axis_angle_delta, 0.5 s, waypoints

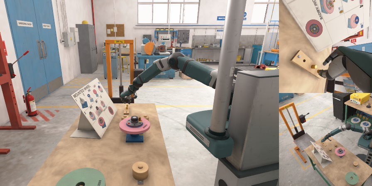R 726 380 69, 39 -21 -89, 48 88 0, 10, tips 15 29 124, 16 65 126, 7 43 74. Base. Camera -561 610 572, 92 -24 -31, -25 -97 0

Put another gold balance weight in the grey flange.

position: 0.0 0.1 -3.8; rotation: -0.51 -0.46 0.72 0.7; gripper: 0.9; thumb: 0.0 0.0 0.0; index: 0.0 -0.1 0.0; middle: 0.0 0.0 0.0
